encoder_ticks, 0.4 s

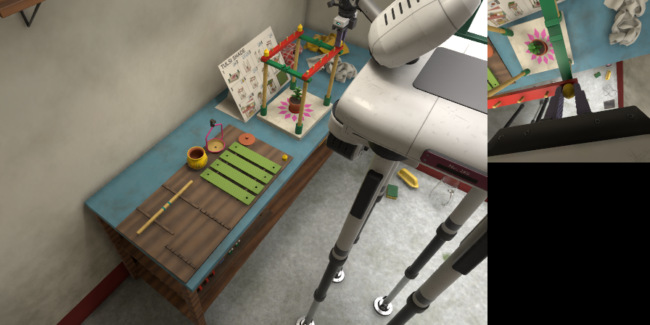R joints 96 104 -85 63 -79 101 -27, 528 -558 369, 1 0 -100, -6 -100 0, 21. Torso joints 687. Base. Camera 53 775 1189, 38 -52 -76, -81 -59 -1
3136,3231,1085,2770,1144,3194,1743,21,687,0,0,2048

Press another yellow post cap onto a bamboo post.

3137,3229,1084,2774,1144,3192,1744,0,687,0,0,2048
